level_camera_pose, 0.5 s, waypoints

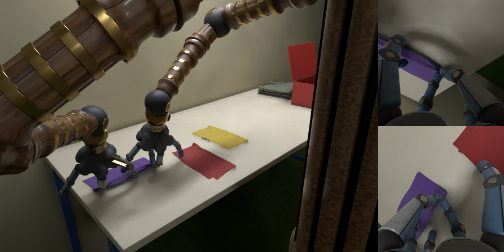R -156 502 922, -17 93 33, 42 37 -83, 0, tips 0 -8 179, 116 0 177, 0 10 178, -116 0 177. L -314 502 779, -16 93 34, 41 37 -83, 0, tips 0 9 181, 116 0 177, 0 -8 181, -125 0 174. Base. Camera 533, -1 36 93, 100 4 0
R461625480483593533542537417000t500500500i500500500m500500500r500500500 L421626445484593534541537417000t500500500i500500500m500500500r500500500 B500500500

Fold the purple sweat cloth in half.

R464622477483593533542537417033t500483500i529500482m500516501r470500481 L425622441484593534541537417035t500517497i530500481m500481498r479500484
